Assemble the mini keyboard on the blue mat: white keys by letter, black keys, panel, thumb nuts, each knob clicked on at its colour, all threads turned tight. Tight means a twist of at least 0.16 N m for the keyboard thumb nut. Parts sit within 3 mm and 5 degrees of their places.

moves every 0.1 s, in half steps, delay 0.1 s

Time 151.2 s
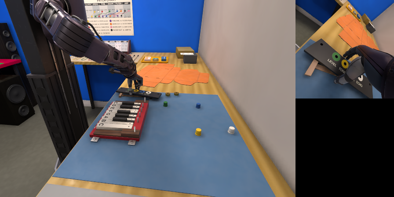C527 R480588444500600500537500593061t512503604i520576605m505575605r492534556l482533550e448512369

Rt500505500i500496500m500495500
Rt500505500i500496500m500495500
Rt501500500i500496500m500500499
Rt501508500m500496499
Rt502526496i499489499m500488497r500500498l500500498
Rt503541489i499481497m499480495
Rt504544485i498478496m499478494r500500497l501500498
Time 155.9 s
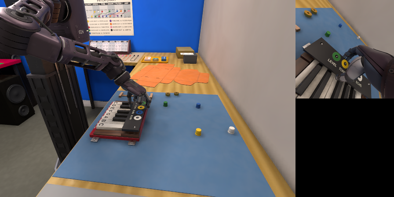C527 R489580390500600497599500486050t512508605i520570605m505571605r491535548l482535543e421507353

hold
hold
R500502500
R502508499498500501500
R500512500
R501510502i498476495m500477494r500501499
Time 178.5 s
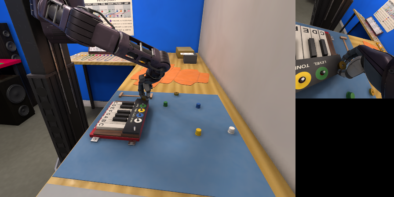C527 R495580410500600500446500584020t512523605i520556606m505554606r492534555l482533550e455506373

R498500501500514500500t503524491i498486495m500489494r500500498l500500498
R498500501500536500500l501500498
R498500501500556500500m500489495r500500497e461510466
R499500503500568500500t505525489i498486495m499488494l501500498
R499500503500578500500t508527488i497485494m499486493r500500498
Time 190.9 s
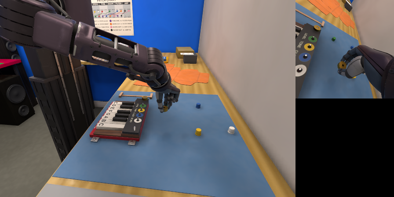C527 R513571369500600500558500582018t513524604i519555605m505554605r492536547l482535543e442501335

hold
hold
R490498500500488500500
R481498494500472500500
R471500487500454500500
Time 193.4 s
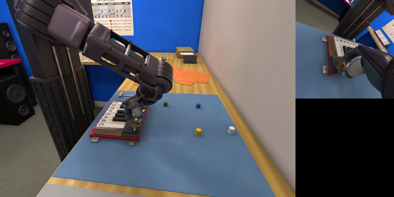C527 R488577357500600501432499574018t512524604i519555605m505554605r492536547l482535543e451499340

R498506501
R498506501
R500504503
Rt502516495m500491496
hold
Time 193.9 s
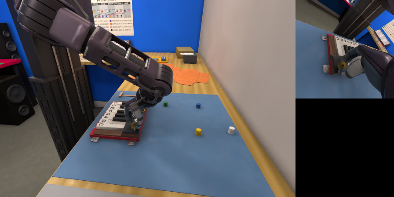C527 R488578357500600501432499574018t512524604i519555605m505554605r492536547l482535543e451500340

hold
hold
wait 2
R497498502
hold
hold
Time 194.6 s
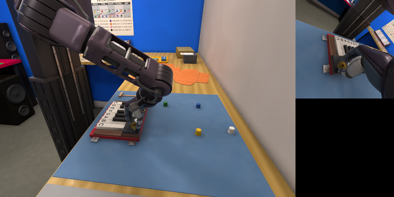C527 R488578357500600501432499574018t513524604i519555605m505554605r492536547l482535543e451499340

hold
R500502503500506500500
R500506503500512500500
R500506503500522500500
R500504503500534500500
R498502504500552500500e470492480
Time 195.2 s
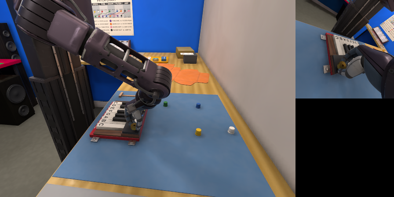C527 R488580357500600501441499581018t513524604i519555605m505553605r492536547l482535543e448501339

R498502504500560500500
R498500504498544501500
hold
R500500503500504500500
hold
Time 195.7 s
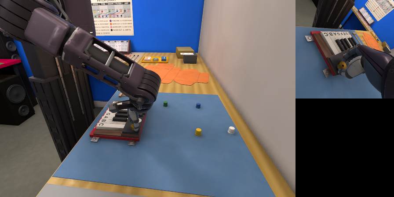C527 R488580357500600500470500595018t512523604i519554605m505553604r492536547l482535543e443499335

hold
R498500501499498498500t501509498i500496499m500496499
Rt499500500i500499500m500499500
Rt500498500i500502500m500502500
R498500501t500496500i500504500m500504500
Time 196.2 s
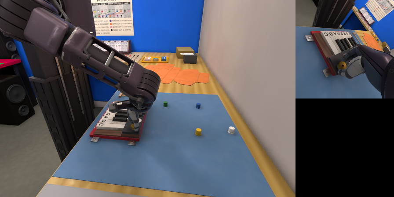C527 R488580357501600500470500595022t512521605i520556605m505555605r492536547l482535543e443499335

R498500501498502501500t500494500i500507500m500508500r500500501l500500501
Rm500508500r500499504l500498504
Rt501497500i500503500m500505500r500499503l500499503
Rr500499505l501498504
Rr500499504l501499503
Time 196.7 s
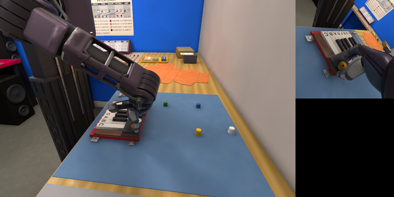C527 R488580357500600500470500596034t513516605i520562605m505563605r492535551l482534547e443499335

R499496506r500499504l500499503
R496494511502498499500
R486494515l500500501
R471496519
R467498522
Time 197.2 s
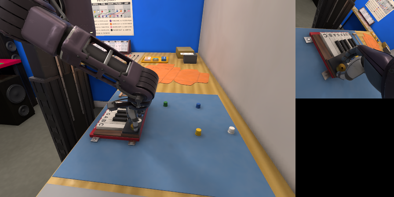C527 R485579359501600500470500595037t512513605i520562605m505563605r492534555l482533550e441498334

R472498533t501504500
R491498539t500506499e493506498
R511498539t498507499e509512506
R527500527t497506499
R537500510t495503500
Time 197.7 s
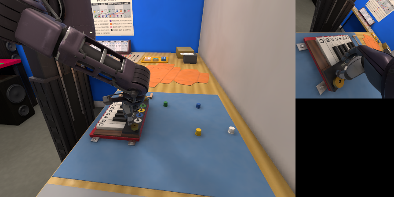C527 R484579366501600500470500595031t514519604i520562605m505563605r492534555l482533550e441499334

R534500489t497500500
R524500475t499497500
R506500468t501497500
R487502465t502495501m500497500
R473504470t503495501m500492499
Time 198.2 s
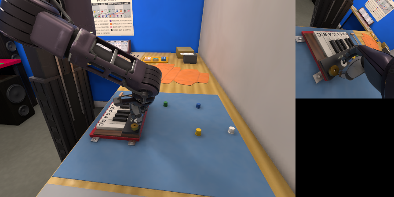C527 R488579361501600501469500595034t506518604i520562605m506567606r492534555l482533550e443501335

R461504484t506495501m499487498
R460502510t509499501m500497500e474490485
R470498530t507503500e486488491
R490498540t504505500m500502500
R511498539t501505500m500501500
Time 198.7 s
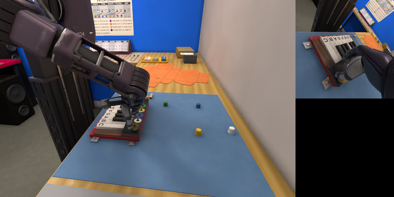C527 R482579363501600500470500595036t517514605i520562605m505561605r492534555l482533550e438499332

R527500527t498504500m500501500
R537500510t496503500
R534500489t495501500
R525500474t495497500
R507502465t496495500
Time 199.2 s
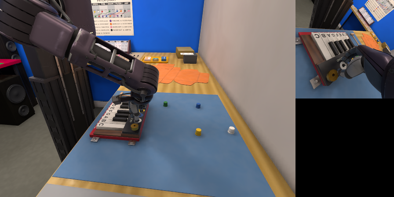C527 R489579364501600501470499595028t513522604i520562605m506565605r492534555l482533550e444501336

R488502464t498493501
R473504470t500493500m499492499
R462504486t505493501m499489498e470490483
R460502510t508498501m500498500e478486487
R468498531t508502500e483490490
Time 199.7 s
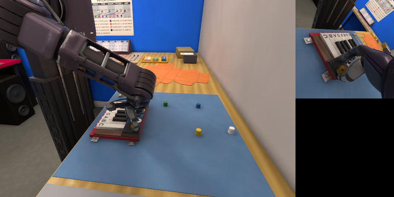C527 R484580359501600501470500595039t510510605i520562605m505561605r492534555l482533550e439500333

R490498540t505505500e496496498
R511500539t502507500m500501500e516502508
R527498527t499507500
R537500510t495505500
R536500491t494502500
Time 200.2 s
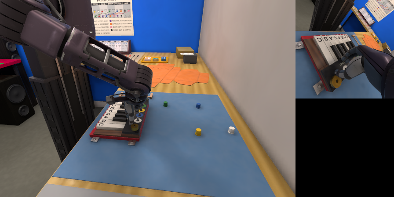C527 R487579366501600500470500595029t516521604i520562605m505562605r492534555l482533550e442500335

R525500474t494499500
R507500465t496496500
R488502464t498494500
R474504472t500493501m499491499
R462504486t505492501m499492499
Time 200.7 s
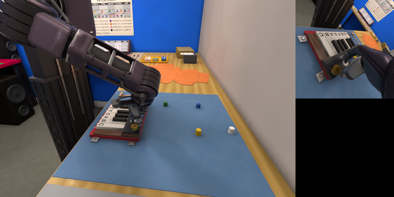C527 R488579360501600501469500595033t505517604i520562605m505563605r492534555l482533550e442501335

R458502496t509497501m500498500
R465498496t509502500m500501500
R493498490t506504500
R531502487t501503500m500501500e528504514
R544504492t499503500
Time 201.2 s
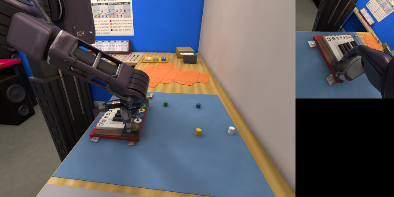C527 R484580357501600501470500595035t515515604i520562605m505562605r492534555l482533550e439501333

R530502497t498502500
hold
hold
hold
R496496508
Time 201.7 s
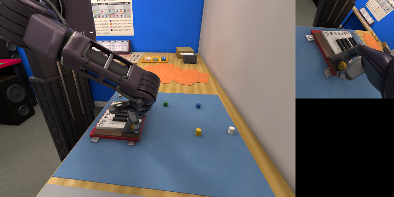C527 R488580356501600501470500595033t513516604i520562605m505562605r492534555l482533550e442501335

R491494514498500501500
R476496518
R467498519
R470500527
R480498537t500504500
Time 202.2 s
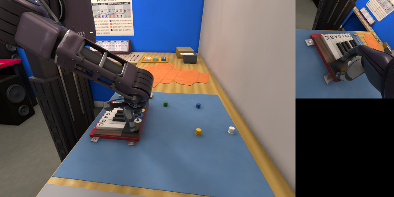C527 R483580360500600500470500595037t513513605i520562605m505562605r492534555l482533550e438500333

R501498539t499505500
R521498535e520496510
R534500519t497503499e529500516
R538500502e530502517
R530500480t496499500
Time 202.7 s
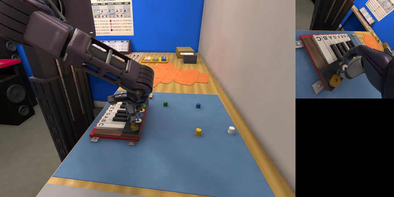C527 R487580366500600500470500595029t514521604i520562605m505562605r492534555l482533550e443500335

R516500468t497496500
R497500465t499495501
R481502464499502498500t501493501m499493499
R468504477t504493501m499490498
R459504498t508495501m500497499
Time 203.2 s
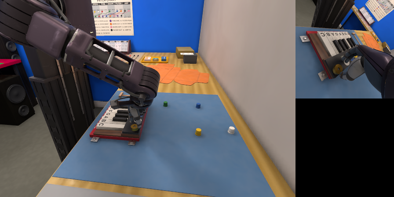C527 R487580359501600500470500595036t506514604i520562605m505562605r492534555l482533550e441500334

R464500522t508500501m501500500
R474498536t506503501m500501501
R478498531t503505500
R479498513
R490500480t499503500
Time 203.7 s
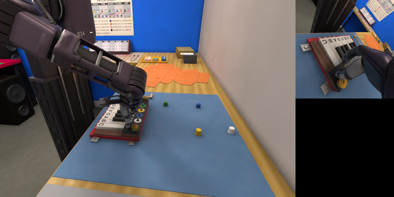C527 R480580364501600500470500595034t515515605i520562605m505562605r492534555l482533550e436499331

R510500456t498501500e507500502
R538502460
R553502478t498500500
R541504495
hold
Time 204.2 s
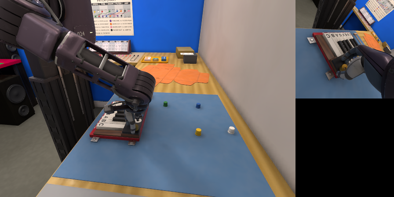C527 R487581356500600500470500595033t513516605i520562605m505562605r492534555l482533550e442501335

hold
hold
hold
R501496504t500506500i500495501m500495500
Ri500491501
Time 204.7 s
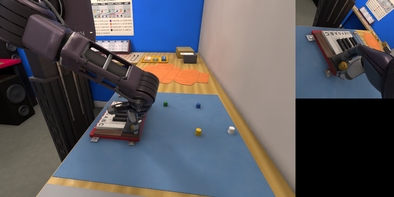C527 R487581356501600500470500595031t513517605i520561605m505561606r492534555l482533550e442501335

Rt500506500i500495500m500494500
Rt500506500i500495500m500494500
Rt501509497i499495498m500496498
R500500503500502500500t503525491i498487496m500490495r500500498l500500498
R500500503500520500500t505536481i497481492m499484491l501500498
R500498503500542500500t504535482r500500497
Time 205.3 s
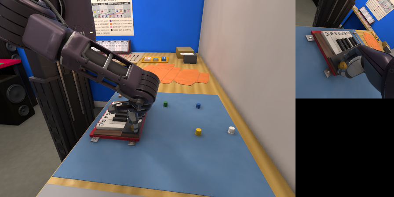C527 R487581356500600500474500597018t513524604i519554605m505554604r492534554l482533548e441501334

R500498503500562500500t503532484m499485493l501501498e456488478
R502498503500572500500t501533483i498481492m500484492r500500498
R502498503500580500500t499526488i499484494m501487494r500500498l500500498
R502498503500586500500t499525489i499485494r500500498l500500498
R502498503499590498500t499526488r500500498
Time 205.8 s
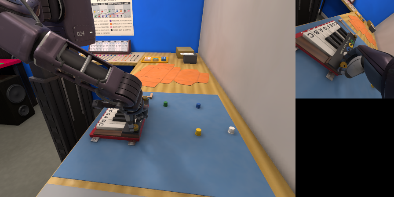C527 R487581357500600500528500596016t515526604i520553605m504554604r492534551l483533546e428499329

R501500502499590498500t498522491i498488496m500490496r500500498l500500498e451480484
R503498500500572500500t499523491m500489496r500501498l500501498
R503498500502548499500t499524490i498488496m500488495
R504500499500528500500t500523491
R504500499500522500500t500522491i498489496m499488495r499501499l500501499
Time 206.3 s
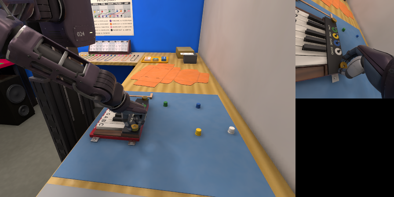C527 R487581357500600500577500564016t512525604i520552605m506555605r492534548l482534543e423493327

R504500499498520501500e520472503
R502498499498520501500e518474504
R500500500498518501500t501523491r500501499
R503500500500518500500
R503500500497520500500t501524490i498488495m500487494
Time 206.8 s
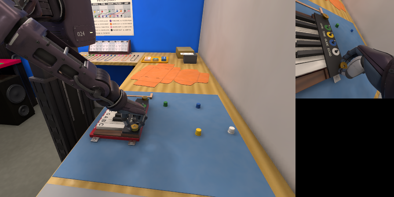C527 R487581357500600501586500550016t512525604i520552605m505555605r492536547l482535542e428486328

R502498499497522500500
R502498493494526499500t503526489i499491497m500488495
R502500496496538501500t504527488m500487494
R500500497496562501500t503528488i498488496m499485494
R502500496497584500500t503525490i498490497m499487495
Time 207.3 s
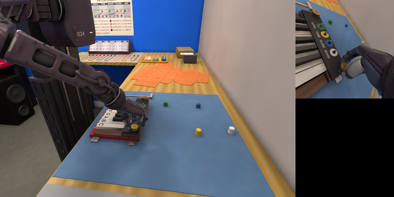C527 R487581358499600500596501528016t512525604i520551605m505555605r492536547l482535542e415501326

R502500496499602498500t502519493i498492497m500489495
R501498494499612498500t502520493i498491497m500488495e523548515
R501498494497608500500t502522491i498490496m500487494
R499500496498598501500i498489496
R498500501500584500500m500488495e576500519
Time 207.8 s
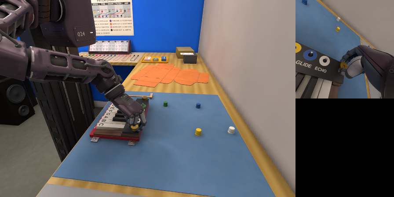C527 R488581357500600501580500440016t513525604i520552605m505555604r492536547l482535542e420513330

R497500502498566501500t500524490e599446514
R497500500498550504500m499486494e609412517
R496498498498542504500t502518493i498491497m499488495e595420524
R495498496498542501500t502518494i498492497e579436529
R493498498498548501500t503521492i498490497m499487495e573446535
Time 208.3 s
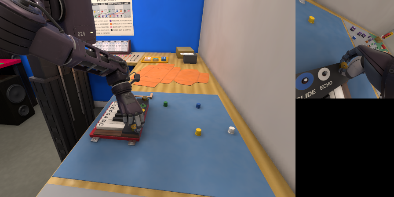C527 R488581357500600500548500412016t512525604i521552605m506556605r492536547l482535542e443498335

R493498498500564503500t503525490i497489496m499486494e576454546
R494498499500580503500e578460555
R493498500500584503500t503525490e564472550
R491498502500580503500t503524490e546484538
R491498502501570502500e530494527
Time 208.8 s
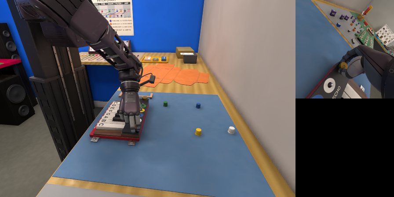C527 R489581357500600500486500401016t511525604i520551605m505556605r492536547l482535542e459490346

R491498504501558502500e523498521
R489498506501534502500t506524491i499492497
hold
R490498507501504502500t509523491m499487494
Ri498494498
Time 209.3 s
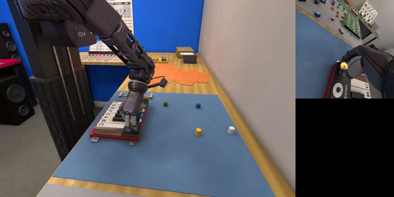C527 R489581356501600500461500408016t509525604i521550604m506556605r492536547l482535542e461489349

Rt508521493m499488495
Rt504510497i499497499m499494498
R491498504t499500500i500500499m499500500
Rt500498500i500502500m500502500
R494498505t499496500i500503500m500504500
Rt501492500i500509500m500508500r500500501l500499502
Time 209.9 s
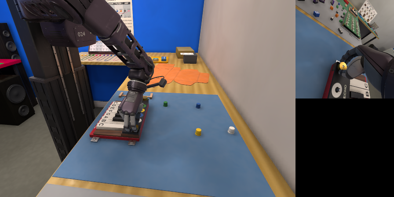C527 R488580356500600500460500408022t509521604i521554605m506557605r492536547l482535542e461489348

Rt502492500i500510500m500505500r500499503l500498504
R501496504t503496500i499508500r500498506l500499503
R501492504i499503500r500500504l501499505
R500484503r500500502
R500480503r500500502l500499503e508464511
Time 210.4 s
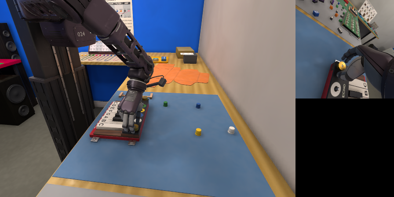C527 R487579357500600501460500408036t512515604i521564605m506563605r492535552l482533547e461488348

R510472503500494500500t501501500
R524464505498484501500r500500502l500500501
R548466507498466501500r500500502
R573474508500448500500
R593484511500436500500
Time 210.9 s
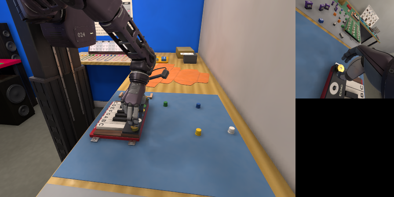C527 R494572357499600500475500403036t512515604i520563605m506563605r492534555l482533550e464481352

R601490512500432500500
R601494512499430498500
R600498511500430497500e506516505
R600502511502430499500e501540494
R600504511502430499500e496556488
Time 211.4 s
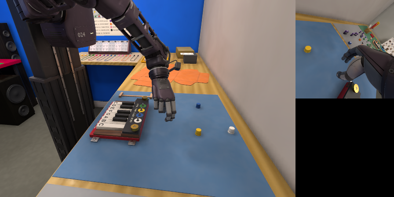C527 R519571360499600500532500405036t513516604i520563605m506563605r492534555l482533550e467484355

R600516511500430497500
R596528509500432497500e502574506
R576538509499446498500e506572515
R548546504499464498500
R522536503500482497500
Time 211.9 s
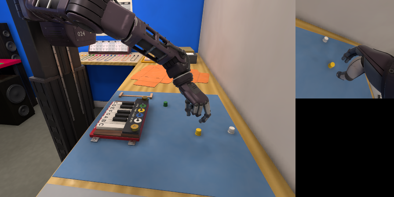C527 R541577361499600500576501435035t513516604i520563605m506563605r492534555l482533550e468500358

R507518502
hold
hold
hold
R500512503499500498500t500504500i499496500m499495500
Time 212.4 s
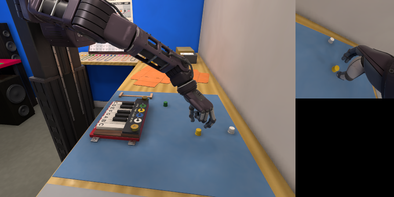C527 R543580362500600500579500439035t513516604i520563605m506563605r492534555l482533550e468502359

R500524503
R501534504t500501500i500498500m500499500
R500534503t501510499i500496500m500496499r500500499
R500528503t500501500i500499500m500499500r500499500
R500518503t501512497i499494499m500493498r500500499l500500499
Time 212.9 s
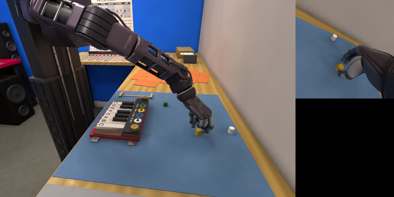C527 R543588362500600500579500439023t513523604i520558605m505558605r492534555l482533550e469507361

Rt499497501i500500501m500501501r500500501l500500501
R498502501i500501501l500500501
hold
hold
Rt500499500
Rt500506500i500494500m500495500
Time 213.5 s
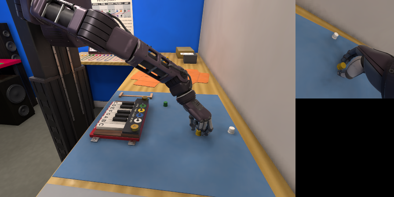C527 R543589362500600500579500439026t512520605i520558606m505558605r492534556l482533550e469509362

R501500502
Rt500506500i500493500m500494500
Rt500505500i500493500m500494500
R500500503t500501500i500498500m500494500
Rt501505499i500497499m500498499l500500499
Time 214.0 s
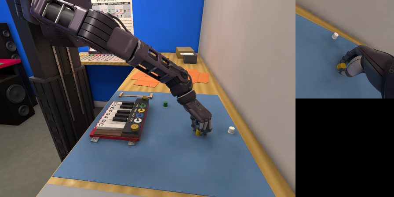C527 R543589362500600500579500439014t512525605i520551606m505551606r492534556l482533550e469509362

Rt501511497i499496498m500498498r500500498l500500498
Rt502515495i499494497m500496497l501500498
R500488503r500500497l501501498
R498466504i499493498l501501498
R484440509500498500500t501512496r500500498e491448467
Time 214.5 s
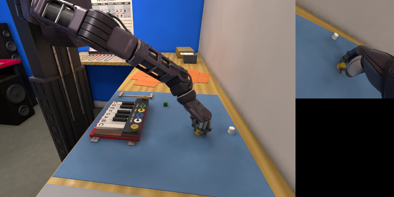C527 R543587362500600500579500439012t512527604i520552606m505552605r492534553l482534548e469507361

R463422520500494500500r500500498l500500498e482426451
R435424533500492500500
R413442544500488500500i498492497r500500498l500500498
R399464552500486500500
R394480555500484500500t503511497r500500498l500500498e463472460
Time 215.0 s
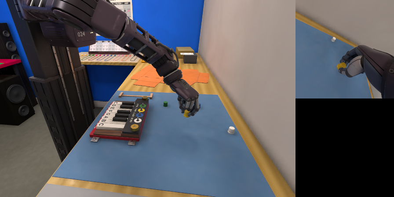C527 R528572370501600500584499445012t512527604i520551606m505552605r492534550l482534545e461493348

R391492558501484502500
R391498558501484502500
R391504558500484503500t502512496i499493498r500501499l500501499
R393510557498484501500e482516486
R410516549501486502500e490518493
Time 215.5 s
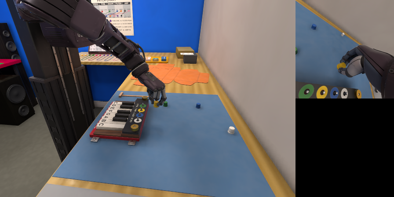C527 R501571383501600499590499457012t513527604i520551606m505552605r492535548l482534543e453493341

R437522536501490502500r499501499
R462522523
R483512510
hold
hold
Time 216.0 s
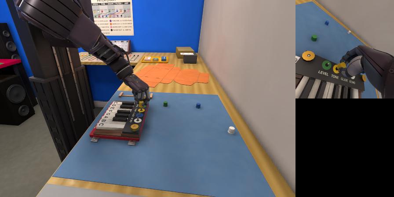C527 R492575388500600500592500461012t513527604i520551606m505552605r491536547l482535543e453497341

hold
hold
hold
R501500502
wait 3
R497502502497500500500
R496506501496500498500
